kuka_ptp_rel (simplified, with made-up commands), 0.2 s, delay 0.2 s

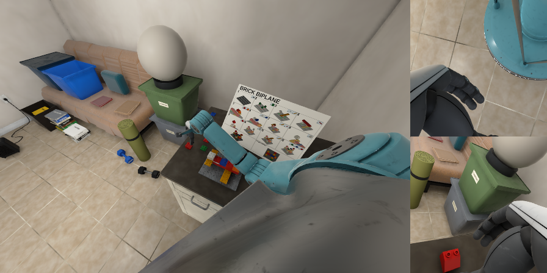R joints 18 15 -14 102 3 -80 37, 509 -240 1003, 4 11 -99, 94 -33 0, 53, tips 15 13 124, 21 80 125, 4 81 125. L joints -17 5 -4 29 0 -17 5, -75 280 593, -69 6 -72, -73 -3 69, 52, tips 15 -13 124, 21 -80 125, 4 -80 125. Torso joints 479. Base. Head -34 49. Camera 89 -44 1533, 54 -37 -75, -57 -82 0

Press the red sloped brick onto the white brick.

R: PTP_REL {A1 1.75, A2 0.25, A3 -4.05, A4 -3.08, A5 -3.95, A6 -1.69, A7 11.09}
L: PTP_REL {A1 0.18, A2 -0.01, A3 -0.01, A4 -0.39, A5 0.01, A6 0.21, A7 -0.02}
